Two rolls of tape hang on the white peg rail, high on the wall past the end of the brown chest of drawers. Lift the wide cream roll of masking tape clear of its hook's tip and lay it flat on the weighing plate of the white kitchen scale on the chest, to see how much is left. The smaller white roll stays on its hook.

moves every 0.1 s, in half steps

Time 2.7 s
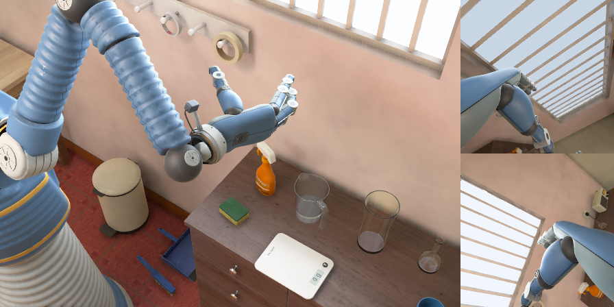C548 R510714506502500600598520498154t526483696i537667699m507668700r478668694e417654503 L384702643581502441441500419154t526517696i537333698m507332700r478331694e203718662

R496496500t500501500i500499500m500499500r500499500 L496498500
R495502504499500497500t500504501i500496501m500491500r500495500
R495512509497500494500t500508502i500492501m500495500
R496532523494502487500t500508501i500493501m500495500r500495500
R496556539490504481500t500504501i500499500m500501500r500494500
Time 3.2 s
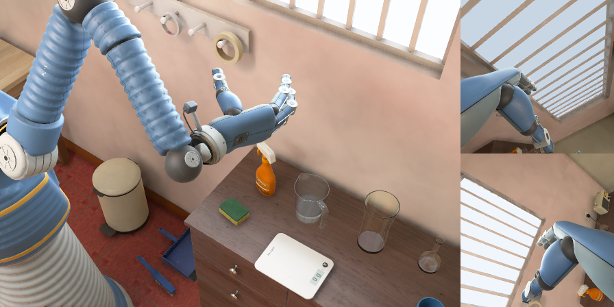C548 R510717508503502600599516497143t527491698i537658700m507661700r478663694e418655504 L384702643581502441441500419154t526517696i537333698m507332700r478331694e203717662

R495580557487506474500t500506501i500499501m500498500
R492596569483506469500t500501500i500499500m500496500r500497500e538542559
R490604577480508467500t500504500i500497500m500499500e540548570
R490606582480510467500t500507501i500495500m500499500e539554576
R489606584479510469500t500498500i500501500e534556577
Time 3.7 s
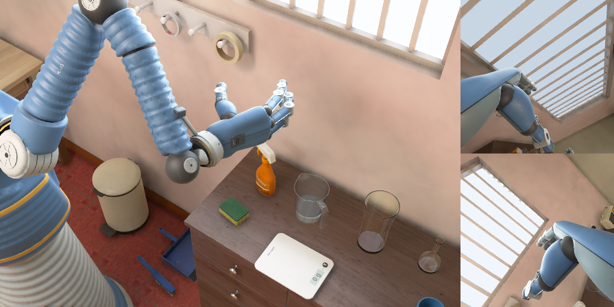C548 R510738523510513599599492491134t527497699i537655700m507659700r478659694e425662514 L385702643581502441441500419154t526517696i537333698m507332700r478331694e203717662

R487604587479512469500i500501500m500498500e528558583
R485602590476512470500e519560592
R483598594475514472500t500498499m500499500e507560599
R480594599476516474500e492560606
R477590604475518476500e474558612
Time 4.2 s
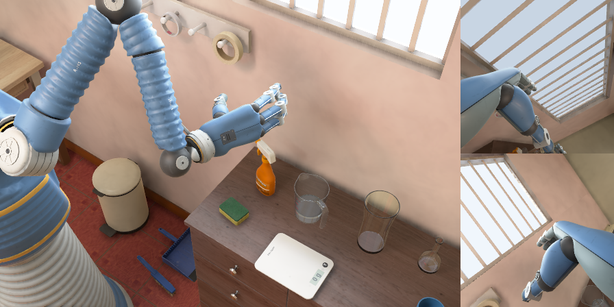C548 R509759542525525594594469483140t527492698i537657700m507658700r478659694e429674531 L385702643581502441441500419154t526517696i537333698m507332700r478331694e203717662

R473582611475522479500e451556617
R470576616475524479500e430550621
R463568620475528483500e400540620
R456558625474530485500e371532619
R447548627474532489500e356504590 L495496497
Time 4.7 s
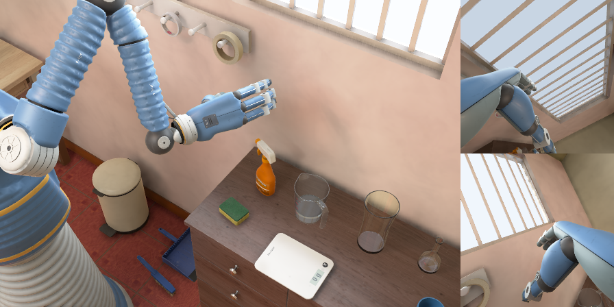C548 R504775565547534581583452472140t526492698i537657700m507658700r478659694e415683555 L384702643581502441441500419154t526517696i537333698m507332700r478331694e203717661

R439536629474534492500e364472548
R434522630474536497500e383442502
R431510631472536500500e407430474
R428498632472534505500e436428456
R427490634472532509500e467438449
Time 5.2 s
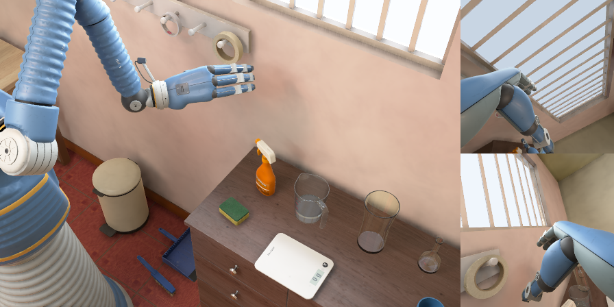C548 R492780591569545556571443459140t526492698i537657700m507658700r478659694e390675559 L384702643581502441441500419154t526517696i537333698m507332700r478331694e203717661

R431482627474530513500e501452450
R437476616476526514500e518468462
R450476594481520512500e520486477
R466478566487512511500e523496488
R482486536493506508500e522502494
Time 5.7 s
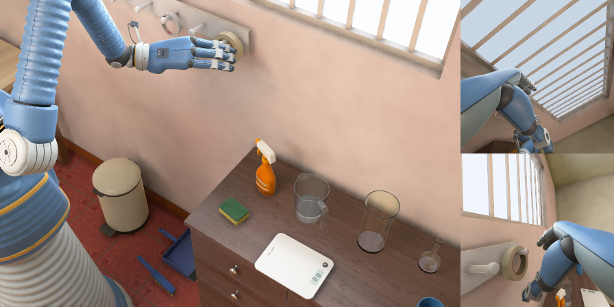C548 R480778611574558534567442454140t526492698i537657700m507658700r478659694e388669553 L384702644581502441441500419154t526517696i537333698m507332700r478331694e203717662

R495488513e521504496
Re516506500
hold
hold
R503496495501498498500
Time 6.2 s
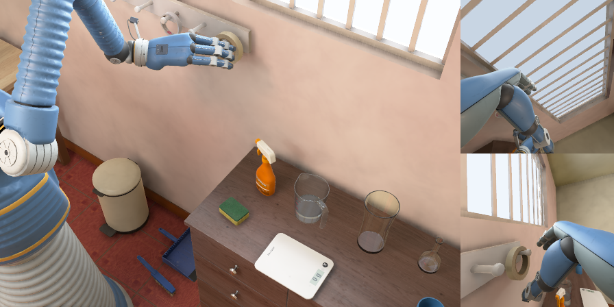C548 R480777612573559534567442454140t526492698i537657700m507658700r478659694e390668552 L384702643581502441441500419154t526517696i537333698m507332700r478331694e203717662

R504496498t500506500i500496500m500495500r500495500
R506496501
R513496510t500506500m500495500r500495500
R525496521501498498500t500503500i500497499m500496500r500496500
R536498534i500501500m500499500
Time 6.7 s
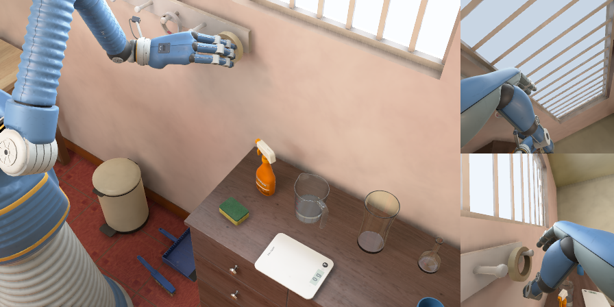C548 R482777615574558534567441455127t527499698i537652700m507651700r478652694e391669552 L384702643581502441441500419154t526517696i537333698m507332700r478331694e203717662

R540500546t500506501i500499500m500499500
R539500548t500501500i500498500m500499500
R531500539
R520498525t500497500
hold
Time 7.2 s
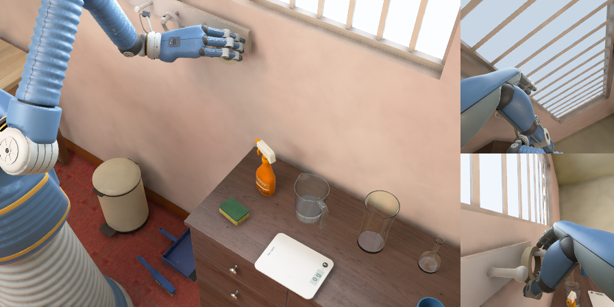C548 R489778624574558534567441455125t527500698i537650700m507651700r478651694e394673555 L384702644581502441441500419154t526517696i537333698m507332700r478331694e203717662

R503496502
hold
hold
hold
hold
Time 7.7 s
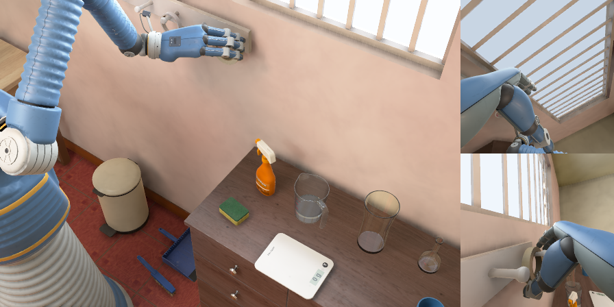C548 R489777624574558535567441455125t526499698i537650700m507651700r478651694e395673556 L384702643581502441441500419154t526517696i537333698m507332700r478331694e203717661

R500498496
hold
R499496490
hold
hold
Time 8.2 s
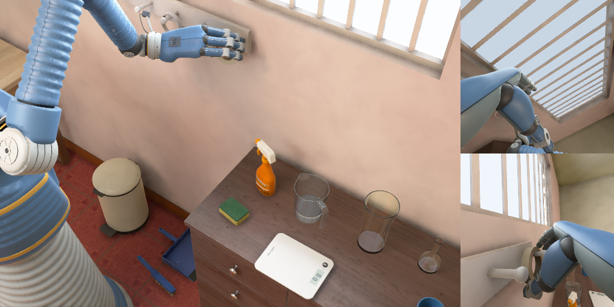C548 R489777623574558535567441455125t526499698i537650700m507651700r478651694e395673556 L384702643581502441441500419154t526517696i537333698m507332700r478331694e203717661

R500496496
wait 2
Rt500505500i500493500m500493500r500493500
Rt500510500i500488500m500488500r500488500
Rt500510500i500488500m500488500r500488500
Rt500510500i500495500m500495500r500495500
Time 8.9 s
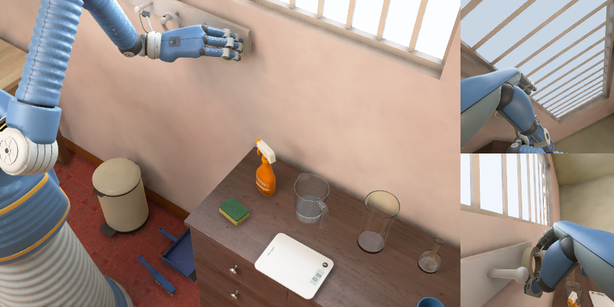C548 R489777624574558535567441455107t527507698i537639700m507640700r478640694e394673555 L384702643581502441441500419154t526517696i537333698m507332700r478331694e203717661

Rt500496500i501500500m500495500r500496500
Rt500504500i500496500m500499500r500495500
Rt501512500i500491500m500497499
Rt501522500i499487500m500496499
R500492496
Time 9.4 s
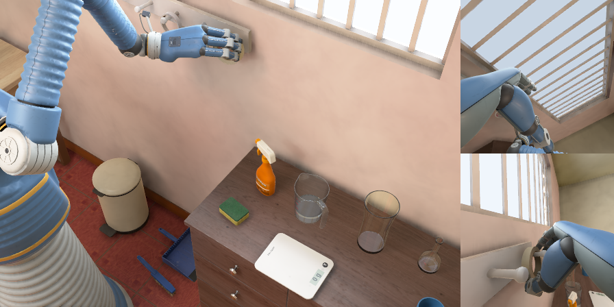C548 R489777624574558535567441455101t526510698i537639700m507635699r478634694e394673555 L384702643581502441441500419154t526517696i537333698m507332700r478331694e203717661

R500482496t501521499i500484499m500495500r500497500
R496472491
R487464479t502518499
R476464461t502515500i499485500
R468472447t502512500i499487500m500502500
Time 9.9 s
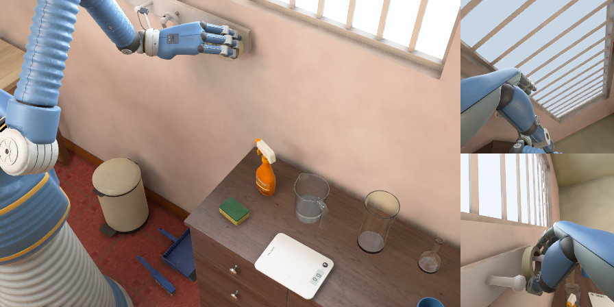C548 R487773622574558535567441455098t525511698i538639699m507630699r478631694e393669552 L384702643581502441441500419154t526517696i537333698m507332700r478331694e203717661

R463482439t502509500i499489500
R463490437t502508500i499490500m500503500
R467496437498500499500t502507500
R480504435494500499500
R494514434488500500500i500490500
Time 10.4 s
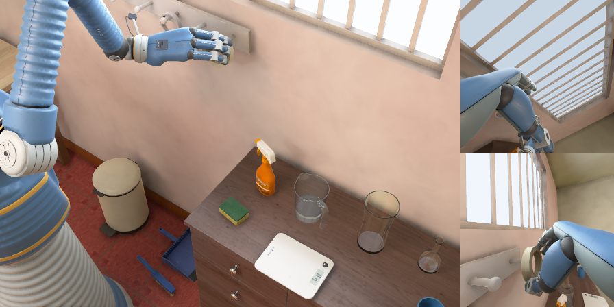C548 R480771610574557535567441456100t527510698i537639699m507633699r478631694e388664547 L384702643581502441441500419154t526517696i537333698m507332700r478331694e203717661

R510524432486500501500t501509500
R522534430481498501500
R533544420477498500500
R541554406470498499500
R545562394466498499500
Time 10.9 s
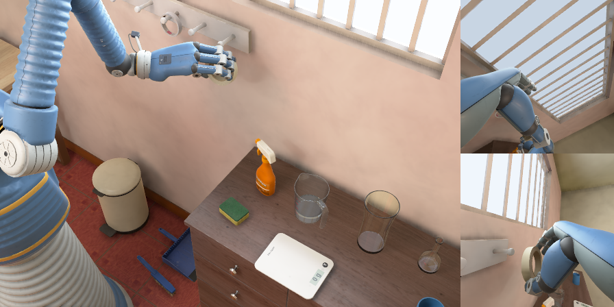C548 R484778595573562529568435466100t527509698i537639699m507633699r478631694e392664546 L384702643581502441441500419154t526517696i537333698m507332700r478331694e203717662

R548568389463496500500
R549570387463496500500
R550572386463496500500
R548574385463498500500
R550574386465498501500
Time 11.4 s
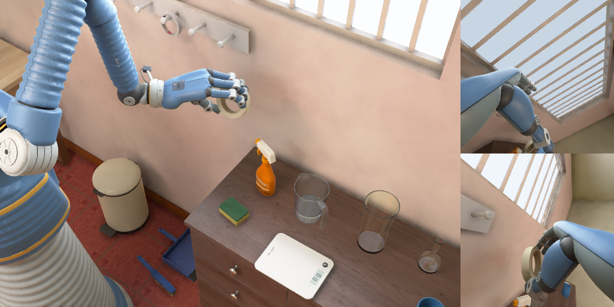C548 R494793572572567515569429487101t527509698i537639699m507633699r478631694e401671550 L384702643581502442442500419154t526517696i537333698m507332700r478331694e203717661

R550574386464498502500
R552574387464496502500
R550576386462496501500
R551578388461496503500
R550580390463496504500
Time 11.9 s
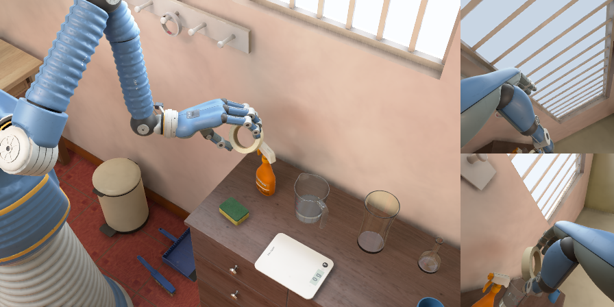C548 R504810549571571501570430508101t527509698i537639699m507633699r478631694e415684555 L384702643581502442442500419154t526517696i537333698m507332700r478331694e203717661

R552580394464494507500
R553582397464494507500
R555586398464492507500
R555590400464492509500
R555592405463492511500
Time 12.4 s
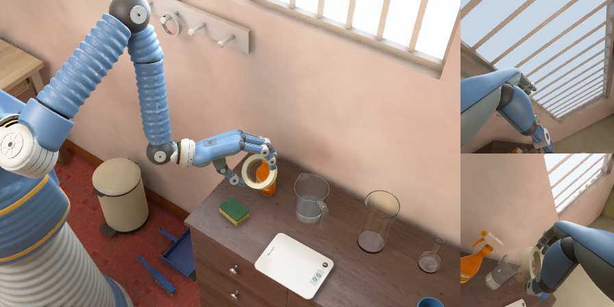C548 R515828528567573487573439530101t527509698i538639699m507633699r478631694e430701556 L384702643581502442442500419154t526517696i537333698m507332700r478331694e203717661

R558592409464492514500
R559594414464490514500
R560598417465490517500
R561600420467488518500
R560600421467488520500
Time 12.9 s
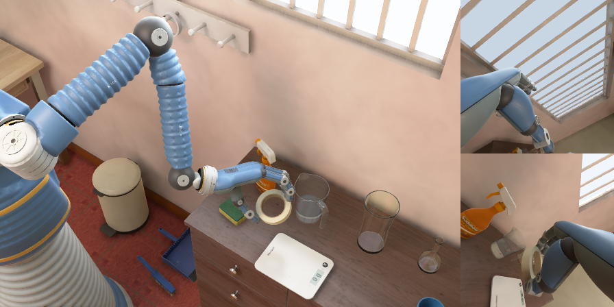C548 R527848510560575473576457549101t527509698i538639699m507633699r478631694e443718554 L384702643581502442442500419154t526517696i537333698m507332700r478331694e203717661

R560602424467488520500
R560602428468486523500
R559602435468486523500
R553592441471488522500
R543578453477490519500
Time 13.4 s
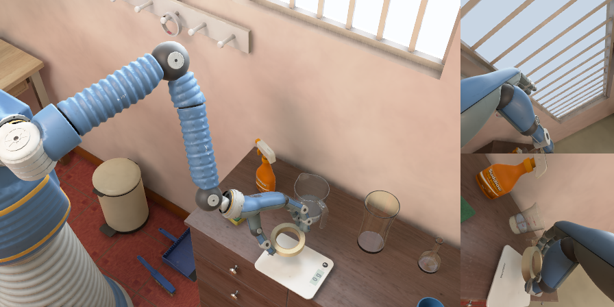C548 R539871494550577461576484563101t527509698i538639699m507633699r478631694e453734548 L385702643581502442442500419154t526517696i537333698m507332700r478331694e203717661

R531554467483492513500
R518532481489494507500
R508514491
hold
hold
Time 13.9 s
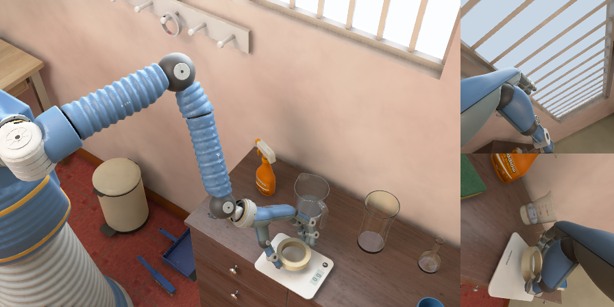C548 R543879489546577456574495567101t527510698i538639699m507633699r478631694e456739545 L384702643581502441441500419154t526517696i537333698m507332700r478331694e203717661

hold
hold
hold
hold
R496494502
R495494504
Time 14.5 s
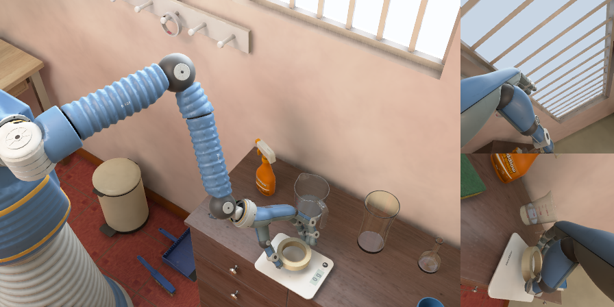C548 R543879489546577456574494567101t527510698i538639699m507633699r478631694e456740545 L385702643581502441441500419154t526517696i537333698m507332700r478331694e203717661

R494494506
hold
hold
hold
R493498496
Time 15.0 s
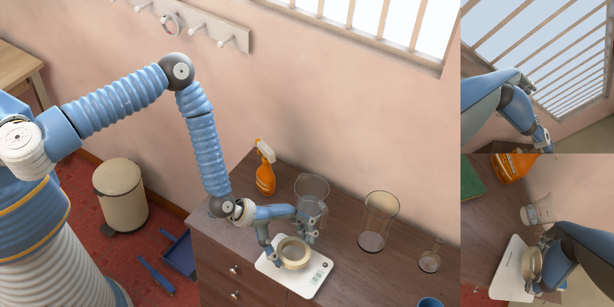C548 R543879490546577456574494567101t527510698i538639699m507633699r478631694e455740545 L384702643581502441441500419154t526517696i537333698m507332700r478331694e203717661

R491502492501500498500
R484512488502500497500
R480522486503500495500
R482526487t500509500
R487522490
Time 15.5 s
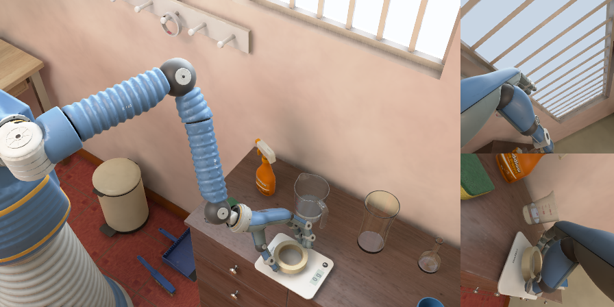C548 R540883488548577457574491567101t527510698i538639699m507633699r478631694e456744545 L384702643581502441441500419154t526517696i537333698m507332700r478331694e203717661

R491516495
R494512499
hold
hold
hold
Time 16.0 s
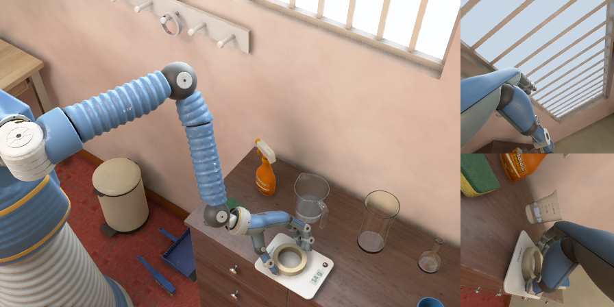C548 R540885488548577457574492567100t527510698i538639699m507633699r478631694e456747545 L384702643581502441441500419154t526517696i537333698m507332700r478331694e203717661

hold
hold
hold
R498494496
hold
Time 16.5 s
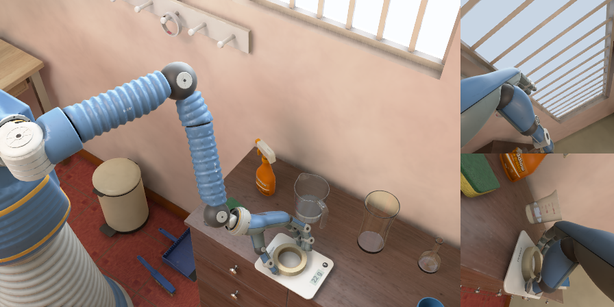C548 R540885487548577457574492567100t527510698i538639699m507633699r478631694e456747545 L384702643581502441441500419154t526517696i537333698m507332700r478331694e203717661

hold
hold
Rt500507500i500493500
Rt500502500i500498500
Rt500499500i500501500m500501500r500501500
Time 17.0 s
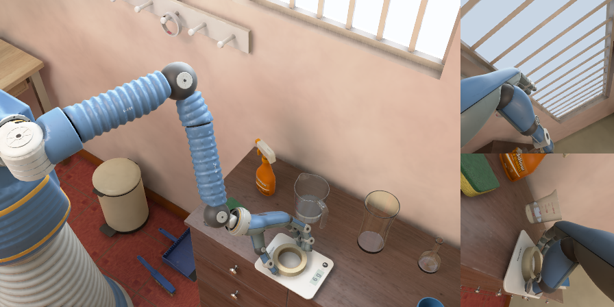C548 R540885487548577457574492567101t527509698i538639699m507633699r478631694e457747544 L384702643581502441441500419154t526517696i537333698m507332700r478331694e203717661

Rt500498500i500502500m500503500r500503500
Rt500497500i500503500m500504500r500504500
Rt500496500i500504500m500505500r500505500
Rt500489500i499511500m500514500r500518500
Rt500485500i499515500m500520500r500520500
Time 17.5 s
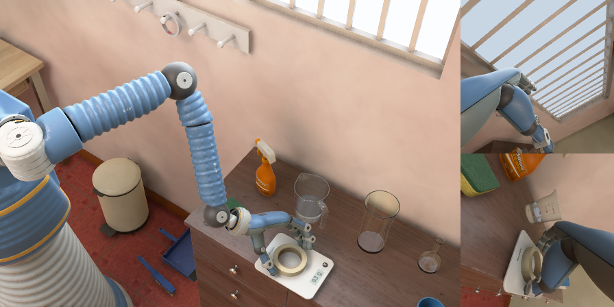C548 R540885487548577457574492567121t527500698i537648700m507645699r478645694e457747544 L384702643581502441441500419154t526517696i537333698m507332700r478331694e203717661

Rm500517501r500518500
Rt500495500i500506500r500509500
hold
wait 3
R497492501
R495484501
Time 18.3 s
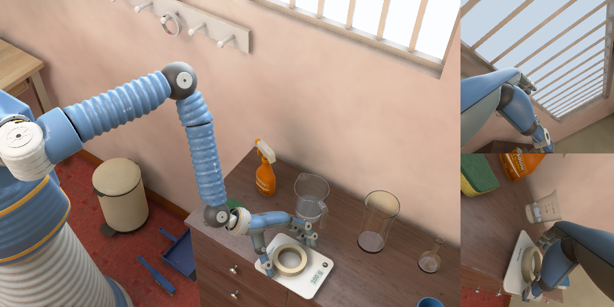C548 R540885487548577457574492567140t526492698i537658700m507658700r478658694e457747544 L384702643581502441441500419154t526517696i537333698m507332700r478331694e203717661

R494474503
R487456506
R480438511
R461420519
R446408526
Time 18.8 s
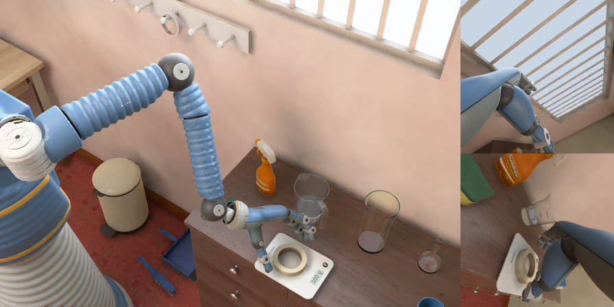C548 R537877489548577457574491567140t526492698i537658700m507658700r478658694e454739547 L385702643581502441441500419154t526517696i537333698m507332700r478331694e203717661

R433402528498500499500
R428402528
R432414525
R442426520
R457446514
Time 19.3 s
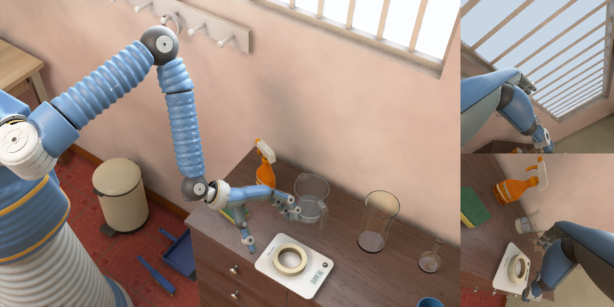C548 R524859495549576457573491568140t526492698i537658700m507658700r478658694e444722554 L384702643581502441441500419154t526517696i537333698m507332700r478331694e203717661

R470462508
R484478504
hold
hold
hold
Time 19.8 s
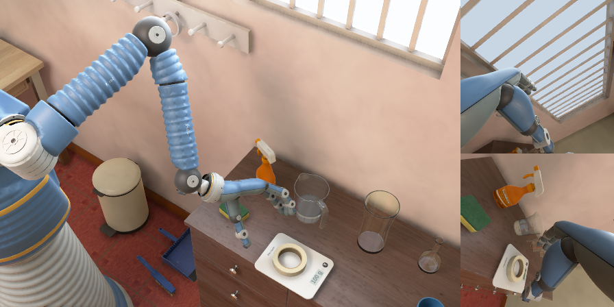C548 R521854496548576457574492567140t526492698i537658700m507658700r478658694e441717555 L384702643581502441441500419154t526517696i537333698m507332700r478331694e203717661

hold
hold
hold
hold
hold
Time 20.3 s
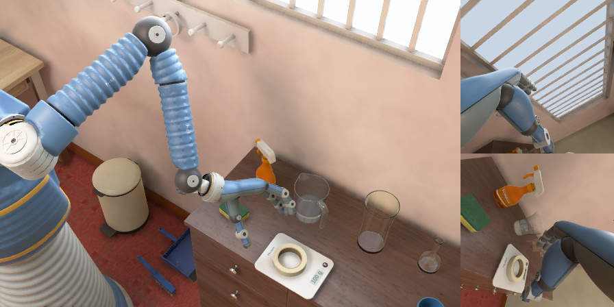C548 R521854496548576457574492567140t526492698i537658700m507658700r478658694e441717555 L384702643581502441441500419154t526517696i537333698m507332700r478331694e203717661

hold
hold
hold
hold
hold
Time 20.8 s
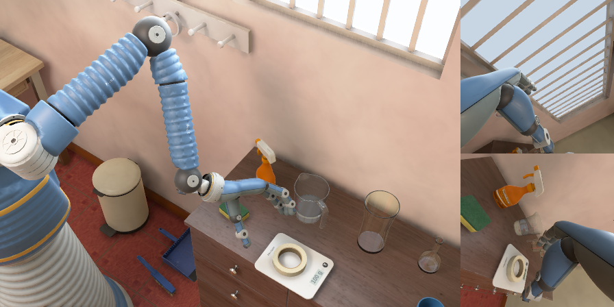C548 R521854496548576457574492567140t526492698i537658700m507658700r478658694e441717555 L384702643581502441441500419154t526517696i537333698m507332700r478331694e203717661

done
